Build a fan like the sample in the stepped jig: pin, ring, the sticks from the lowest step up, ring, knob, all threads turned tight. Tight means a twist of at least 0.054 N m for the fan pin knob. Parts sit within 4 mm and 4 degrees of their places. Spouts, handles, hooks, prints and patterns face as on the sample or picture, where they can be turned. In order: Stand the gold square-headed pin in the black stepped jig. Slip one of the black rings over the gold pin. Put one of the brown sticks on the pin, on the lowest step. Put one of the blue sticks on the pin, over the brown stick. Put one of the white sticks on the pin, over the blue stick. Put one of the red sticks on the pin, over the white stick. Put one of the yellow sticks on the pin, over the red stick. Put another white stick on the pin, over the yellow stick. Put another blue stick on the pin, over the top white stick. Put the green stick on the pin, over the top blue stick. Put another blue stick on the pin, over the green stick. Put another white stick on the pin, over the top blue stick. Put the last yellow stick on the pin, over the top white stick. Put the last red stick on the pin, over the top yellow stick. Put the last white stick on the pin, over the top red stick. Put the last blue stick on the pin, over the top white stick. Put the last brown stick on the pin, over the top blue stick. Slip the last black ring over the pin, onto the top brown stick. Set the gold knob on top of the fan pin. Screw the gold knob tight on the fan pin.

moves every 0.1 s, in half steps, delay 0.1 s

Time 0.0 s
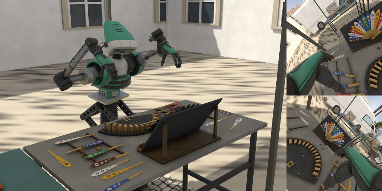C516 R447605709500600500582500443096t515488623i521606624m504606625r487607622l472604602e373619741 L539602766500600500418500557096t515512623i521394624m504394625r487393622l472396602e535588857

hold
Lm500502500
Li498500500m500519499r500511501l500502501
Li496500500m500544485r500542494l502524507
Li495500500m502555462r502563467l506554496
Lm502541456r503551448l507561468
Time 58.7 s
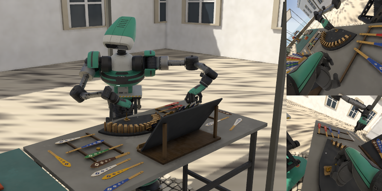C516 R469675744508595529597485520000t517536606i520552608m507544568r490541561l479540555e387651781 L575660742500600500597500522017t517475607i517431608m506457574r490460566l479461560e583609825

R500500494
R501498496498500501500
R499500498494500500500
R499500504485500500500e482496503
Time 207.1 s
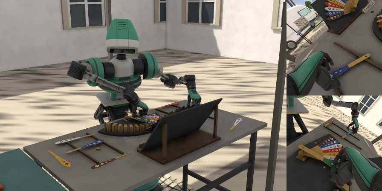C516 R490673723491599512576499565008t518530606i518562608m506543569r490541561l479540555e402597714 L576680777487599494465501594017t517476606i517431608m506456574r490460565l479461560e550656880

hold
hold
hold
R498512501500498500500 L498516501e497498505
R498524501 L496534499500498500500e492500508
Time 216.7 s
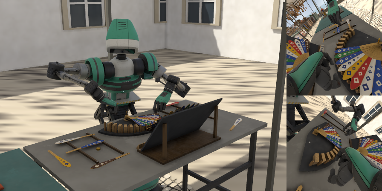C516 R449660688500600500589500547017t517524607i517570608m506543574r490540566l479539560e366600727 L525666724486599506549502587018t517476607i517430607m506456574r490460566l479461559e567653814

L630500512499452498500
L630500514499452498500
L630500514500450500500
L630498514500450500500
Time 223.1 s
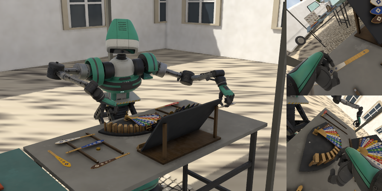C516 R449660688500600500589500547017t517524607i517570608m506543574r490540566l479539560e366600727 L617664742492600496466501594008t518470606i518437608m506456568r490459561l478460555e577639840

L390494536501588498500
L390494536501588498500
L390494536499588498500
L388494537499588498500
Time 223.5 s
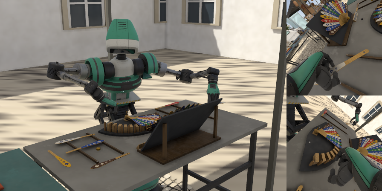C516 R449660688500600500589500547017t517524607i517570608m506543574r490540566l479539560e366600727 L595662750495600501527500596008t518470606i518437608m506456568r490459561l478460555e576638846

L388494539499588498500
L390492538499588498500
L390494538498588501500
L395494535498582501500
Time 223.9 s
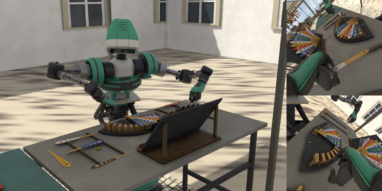C516 R449660688500600500589500547017t517524607i517570608m506543574r490540566l479539560e366600727 L573661758499600502577499563008t518470606i518437608m506456568r490459561l478460555e576640846

L407496531498574501500
L428496526498558501500
L449498518499542502500e501500487
L470500510501524502500e504490493
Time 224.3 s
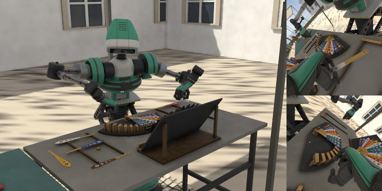C516 R449660688500600500589500547017t517524607i517570608m506543574r490540566l479539560e366600727 L556660765501600500598499521008t518470606i518437608m506456568r490459561l478460555e575642842

L486498504501510502500
hold
hold
hold
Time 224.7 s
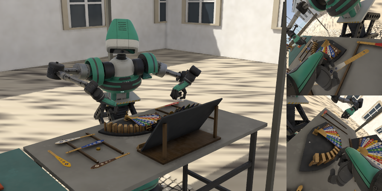C516 R449660688500600500589500547017t517524607i517570608m506543574r490540566l479539560e366600727 L553660765500600500599500513008t518470606i518437608m506456568r490459561l478460555e576641842

B500498500
B501492502
B502484505
B503474508
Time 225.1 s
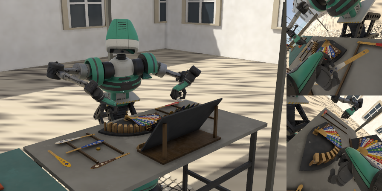C516 R448659687500600500588500547017t517524607i517570608m506543574r490540566l479539560e364600725 L552660765499600500599501514008t518470606i518437608m506456568r490459561l478460555e573641841

Lt500499500i501505498 B504465510
B505457512
B505451514
B506445515
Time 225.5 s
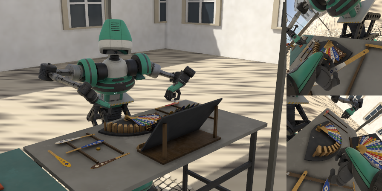C516 R438660677500600500587500550017t517524607i517570608m506543574r490540566l479539560e354600713 L539660758499600500598501518009t518471607i518438608m506456568r490459561l478460555e559641835

B507439517
B508435518
B508432519
B508430520
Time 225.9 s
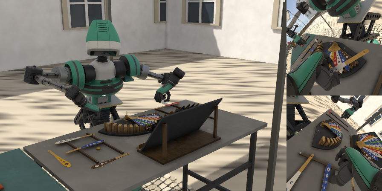C516 R423660661500600500584500554017t517524607i517570608m506543574r490540566l479539560e338600693 L521660748499600500597500522009t518471607i518438608m506456568r490459561l478460555e536641826

B509429520
B509430520
B508432519
B507435519
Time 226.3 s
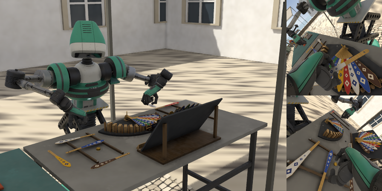C516 R409660643500600500581500559017t517524607i517570608m506543574r490540566l479539560e322600670 L501660735500600500596500528009t518471607i518438608m506456568r490459561l478460555e512641814

B507439517
B507444516
B506450514
B505457512
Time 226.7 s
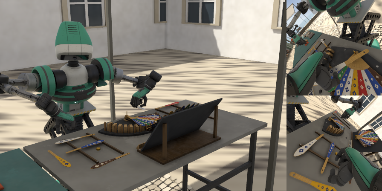C516 R398660627500600500578500563017t517524607i517570608m506543574r490540566l479539560e310600650 L485660723500600500595500532009t518471607i518438608m506456568r490459561l478460555e493641803

B504464510
B503473508
B502482505
B501491502
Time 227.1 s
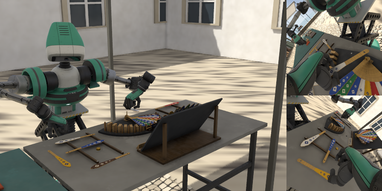C516 R392660619500600500576499564017t517524607i517570608m506543574r490540566l479539560e304600640 L478660717500600500594500535009t518471607i518438608m506456568r490459561l478460555e484641797

hold
hold
hold
hold
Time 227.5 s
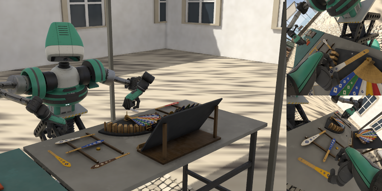C516 R393660619500600500576500565017t517524607i517570608m506543574r490540566l479539560e304600640 L478660718499600500594500535009t518471607i518438608m506456568r490459561l478460555e483641797

hold
R500518500502500501500 L499516498509500504500
R500538500505500505500 L500532500516500506500e504504484
R502564499508500506500 L501538498517500508500e504500484
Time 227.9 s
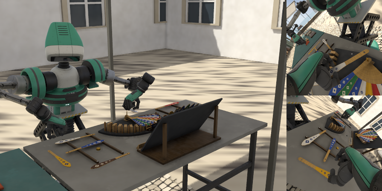C516 R392663619499600502576500565017t517524607i517570608m506543574r490540566l479539560e305600639 L477663717497600506594501535009t518471607i518438608m506456568r490459561l478460555e484642795

R501580498510500508500 L502532499514500507500e505498486
R501582498510500508500 L500518500509500504500e502500491
R500572500510500508500
R500550500507500504500 L498498501500500500500
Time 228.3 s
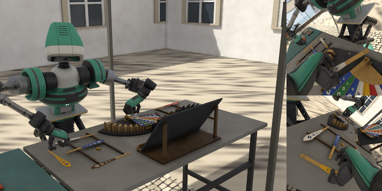C516 R393679619493599509576499565017t517524607i517570608m506543574r490540566l479539560e312604635 L478667717494599513594501535009t518471607i518438608m506456568r490459561l478460555e484642793

R498534501505500503500
R500516500
hold
hold
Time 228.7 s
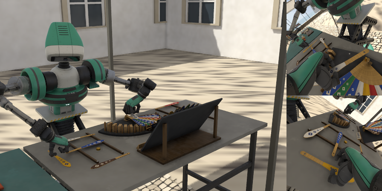C516 R392684619492599512576498565017t517524607i517570608m506543574r490540566l479539560e314605635 L477667717494599513594501535009t518471607i518438608m506456568r490459561l478460555e484642793

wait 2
R502512493 L504506499502502501500
R506526484500498500500 L510514499503504503500
R507534486 L512518499503504503500
R505528495 L508518500502504501500e503496495
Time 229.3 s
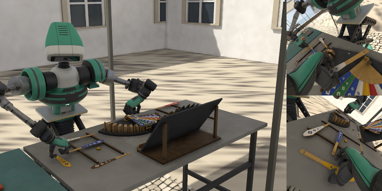C516 R393687617492599512576498565017t517524607i517570608m506543574r490540566l479539560e318607634 L479669717493599514594502533009t518471607i518438608m506456568r490459561l478460555e484643792

R500516500 L504512501e504490499
L501508502500502500500e505488503
L498506501
Rt499500500 L496508501
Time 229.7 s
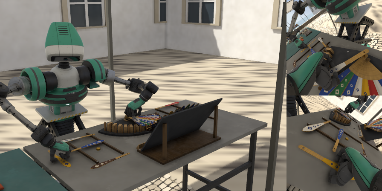C516 R393690617492599512576498565017t517525606i517570608m506543574r490540566l479539560e318608633 L479672718493599515595502531009t518471607i518438608m506456568r490459561l478460555e485641792

L499504498t500498498i501503499
L501504498
L502502499
Rt500499500 L501502504
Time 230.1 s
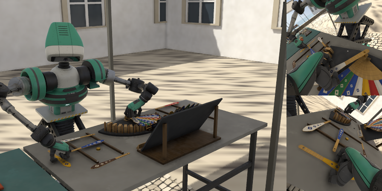C516 R393690617492599512576499565017t517525606i517570608m506543574r490540566l479539560e318608633 L479673717493599515595502531008t518471607i518438609m506456568r490459561l478460555e485641792

L499502504
L496502501
hold
L499500498
